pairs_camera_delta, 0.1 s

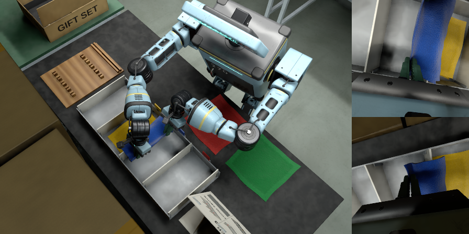R -172 169 1498, -15 60 78, -66 -65 38, 6. L -41 70 1552, -31 68 66, -66 -66 37, 7. Base. Camera 1479, 0 -50 -87

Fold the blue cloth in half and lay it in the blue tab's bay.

R: position x=+6 y=+12 z=+9 rotation rx=-0.1 ry=+0.0 rz=+0.0 grip=+2 | L: position x=+5 y=+12 z=+8 grip=+1 | base forward=+0 left=+0 turn_left=+0.0
